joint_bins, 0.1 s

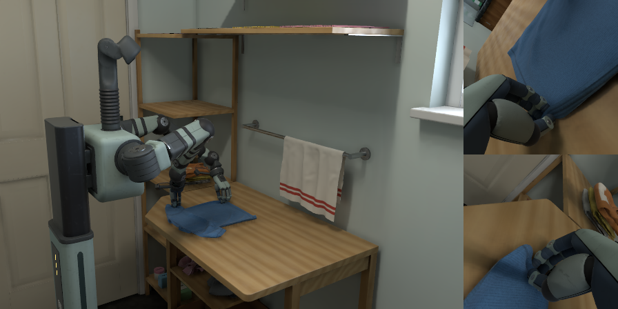R joints 106 -14 50 97 19 15 -48, 377 174 10, 1 -2 -100, 40 92 -1, 0, tips 13 38 100, 18 48 103, 3 50 103, -11 50 102. L joints 99 14 23 57 -18 -45 -84, 584 116 12, 0 0 -100, -5 100 0, 0, tips 14 -37 101, 18 -49 104, 4 -51 104, -11 -50 102. Torso joints 670. Base. Camera -462 -1492 726, 55 80 -25, 83 -56 1

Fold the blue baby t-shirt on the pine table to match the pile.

128 128 128 128 128 128 128 0 128 128 128 128 127 128 128 128 128 128 128 128 128 128 128 128 128 128 128 0 128 128 128 128 128 128 128 128 128 128 128 128 128 128 128 128
